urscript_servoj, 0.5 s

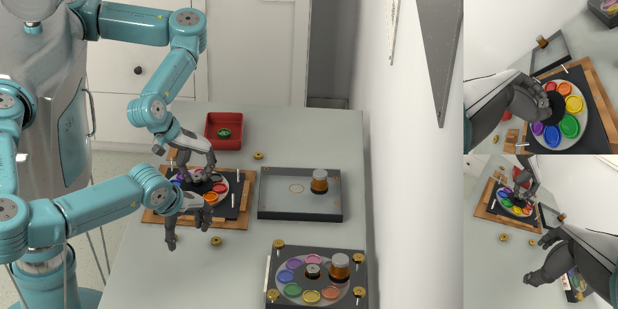R joints 81 74 -82 120 88 -48 -11, 445 -248 94, 0 0 -100, 58 81 0, 70, tips 15 4 125, 24 89 126, 6 89 125. L joints 96 4 -105 109 56 -103 135, 426 1 63, 0 0 -100, -89 -46 0, 21, tips 16 -29 124, 23 -64 124, 6 -64 125. Torso joints 269. Base. Camera 690 -1465 1150, -10 82 -57, 99 12 -1
servoj([1.4204, 1.2867, -1.4238, 2.0906, 1.5420, -0.8427, -0.1959]) # right
rq_move(69) # right
set_thumb([0.015, 0.004, 0.125]) # right
set_index([0.024, 0.089, 0.126]) # right
set_middle([0.006, 0.089, 0.125]) # right
servoj([1.6832, 0.0639, -1.8285, 1.9107, 0.9857, -1.8048, 2.3475]) # left
rq_move(200) # left
set_thumb([0.016, -0.029, 0.124]) # left
set_index([0.023, -0.064, 0.124]) # left
set_middle([0.006, -0.064, 0.125]) # left
set_torso([0.269])
set_base([0.000, 0.000, 0.0000])

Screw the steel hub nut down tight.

servoj([1.4185, 1.2847, -1.4251, 2.0877, 1.5417, -0.8416, -0.1974]) # right
set_middle([0.006, 0.090, 0.125]) # right
servoj([1.8183, 0.3948, -1.9834, 2.1299, 0.7463, -1.0287, 1.4439]) # left
rq_move(243) # left
set_thumb([0.016, -0.043, 0.120]) # left
set_index([0.023, -0.059, 0.124]) # left
set_middle([0.006, -0.059, 0.124]) # left
